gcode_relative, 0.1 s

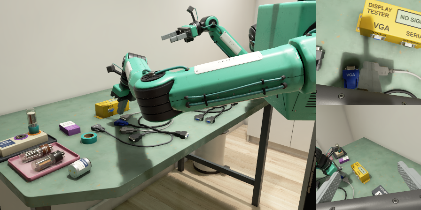R 444 -460 295, 90 33 -29, 34 -94 -1, 110. L 627 -191 43, 32 -22 -92, -58 -81 -1, 0. Camera 434 803 405, 4 -95 -32, -100 -5 0

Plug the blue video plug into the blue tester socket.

T2 G91 G1 X-0.3 Y2.2 Z0.3 A0.0 B0.0 C0.5 S13.0
